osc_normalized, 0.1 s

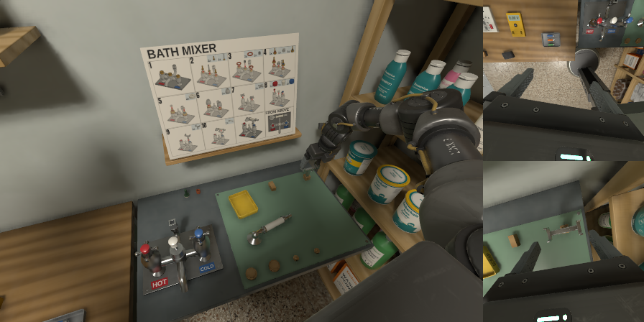R 582 -611 119, 29 -5 -96, -17 -99 0, 94. L 400 270 531, 0 0 -100, -39 -92 0, 110. Base. Head -27 43. Camera 124 -38 761, 65 -33 -69, -46 -89 0

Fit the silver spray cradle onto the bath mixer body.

[0.022, 0.000, 0.004, 0.000, 0.000, 0.000, -0.71, 0.000, 0.000, 0.000, 0.000, 0.000, 0.000, -1.00, 0.000, 0.000, 0.000, 0.000, 0.000]
